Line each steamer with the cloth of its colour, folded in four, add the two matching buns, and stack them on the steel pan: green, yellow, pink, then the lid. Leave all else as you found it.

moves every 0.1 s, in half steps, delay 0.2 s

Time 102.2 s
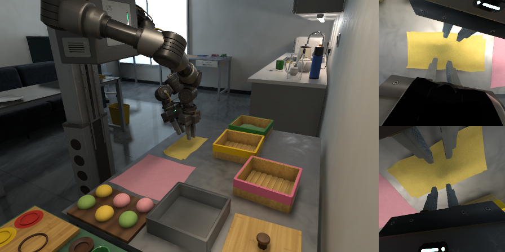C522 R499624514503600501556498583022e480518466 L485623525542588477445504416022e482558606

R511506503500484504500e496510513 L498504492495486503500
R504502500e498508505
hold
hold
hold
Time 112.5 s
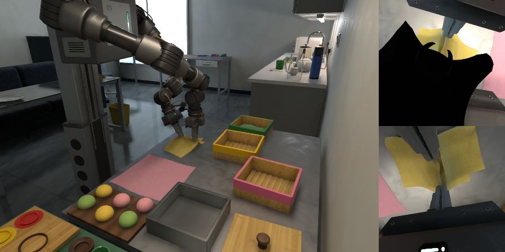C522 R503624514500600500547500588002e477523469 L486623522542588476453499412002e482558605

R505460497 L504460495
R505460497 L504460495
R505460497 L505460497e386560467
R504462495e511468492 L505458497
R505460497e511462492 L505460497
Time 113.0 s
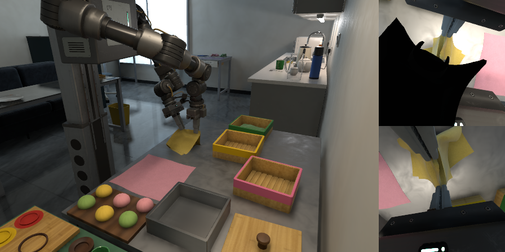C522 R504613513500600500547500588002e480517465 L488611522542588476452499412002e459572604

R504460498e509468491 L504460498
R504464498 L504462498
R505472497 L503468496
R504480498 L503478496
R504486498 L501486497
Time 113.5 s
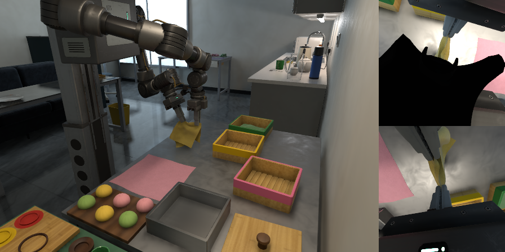C522 R505604513500600500547500588002e482509463 L489603522542588477453499412002e434580590

hold
hold
hold
hold
hold
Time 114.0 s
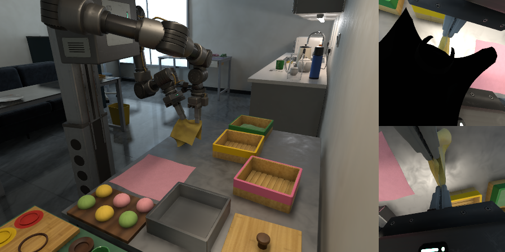C522 R506602513500600500547500588002e483508463 L489601521543587477453499412002e431580588

hold
hold
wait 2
L500498500e505498509
Le520498530
Le533496546
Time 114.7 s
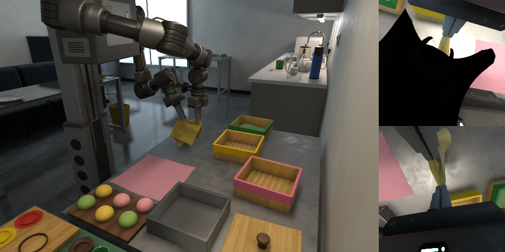C522 R505602513500600500547500588002e483508463 L489601521543587477453499412002e432580589

Le538494550
Le540492547
Le540490542
L499500498e542488537
Le542488532
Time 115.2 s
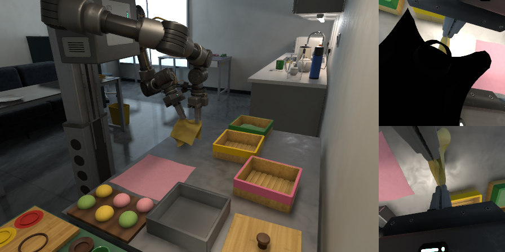C522 R506602513500600500547500588002e483508463 L489601521543588477453500412002e442578601

Le542486528
Le542484523
Le543482518
Le543482514
Le543482509
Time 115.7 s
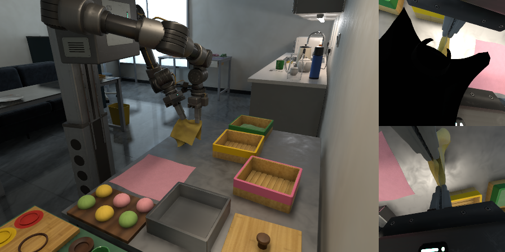C522 R506602513500600500547500588002e483508463 L489601521543587477453500412002e453574608

Le539484506
hold
hold
L498500501
hold
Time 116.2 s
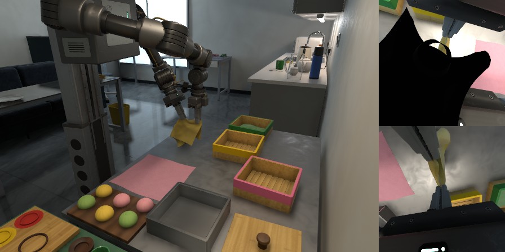C522 R506602513500600500547500588002e483508463 L489601521543587477453499412002e461571609

hold
Le511494499
Le528486497
Le538482496
Le541480492
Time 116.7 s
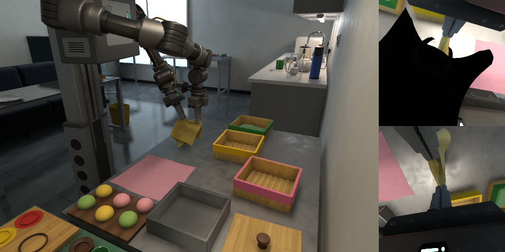C522 R505602513500600500547500588002e483508463 L489601521543587477453499412002e463569610

Le541480488
Le542478485
Le542478481
Le541476479
R502498499499502498500 L500498500500502500500
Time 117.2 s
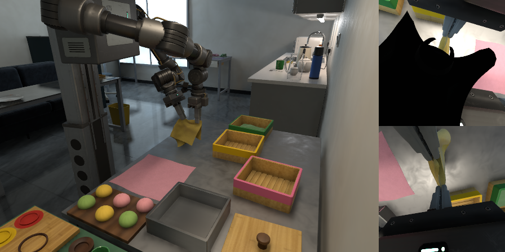C522 R505602513500600500547500588002e483508463 L489601521543587476453499412002e475563607

R501496497499506498500 L503498501502508499500
R500494496499516498500 L505498504499516498500
R501492493500524496500 L507494505498522496500e434538516
R503490492499528494500 L510492506497528495500e402550506
R503488492499530494500e504484495 L513492504499530494500e365562483
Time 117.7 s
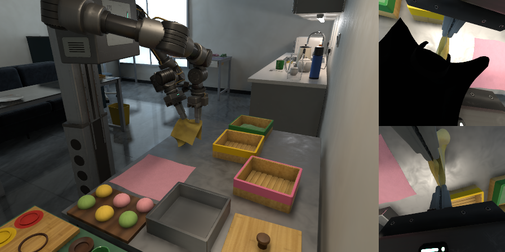C522 R506601512501600499556500583002e483508462 L490600522540587471444499417002e468567608

R500490491498530496500e505480497 L516494505501530493500e336562450
R498490492500530496500 L518494509500530491500e337544416
R497488495500532496500e501492493 L518496513501530493500e357524394
R497488495500532496500e504482498 L517498511503528492500e400504394
R498490496500530496500e503484501 L517500511503530494500e444494410
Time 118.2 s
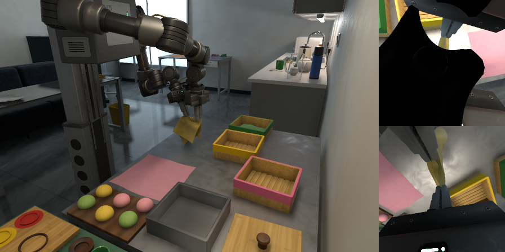C522 R506598510506600497577497563002e483505460 L494598524534585459422501437002e428580590

R498494496500530496500e502488499 L517498511502530495500e483494437
R499496498503530496500e503486494 L516496510504530495500e522500482
R497498499508530498500 L515494508510528497500
R496502500512528498500 L514494509515528499500
R496502500515528499500 L512494510515528499500
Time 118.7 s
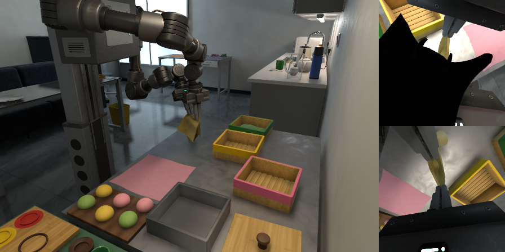C522 R505597509508600498592493539002e484502458 L498597526526585454408507461002e425579578

R496502500515528499500 L513492507513528500500
R496502502515526499500 L512492505513528500500
R496504505516526496500 L513492507517528498500
R497504506516526496500 L514494509516526496500
R497502508515526494500 L513494507515526494500
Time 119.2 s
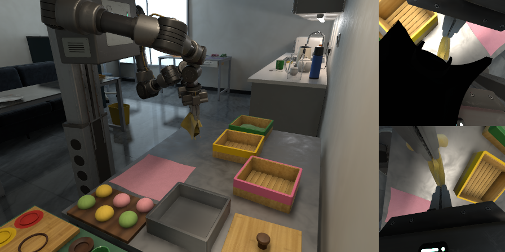C522 R504598510511599510598488513002e481507449 L501595528517591461402512487002e439579585

R497502508515526494500 L513494507517526493500
R496504509517526493500 L513492507517526493500
R496504509517526493500 L511492508515526494500
R498504510518526491500 L513492507516526492500e537490515
R499504512517526489500 L513494507518526491500
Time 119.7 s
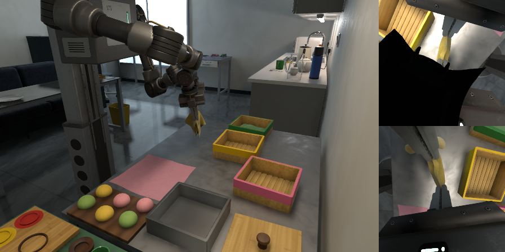C522 R503598512520596521598482487002e478513441 L505593530513595472402518513002e448577588

R500504513517524489500 L513494507518526491500
R500506513515524490500 L513492507515524490500
R500506513517524489500 L513492507515524490500
R499504516517524489500 L513492507517524489500
R501504515517524489500 L511494508517524489500
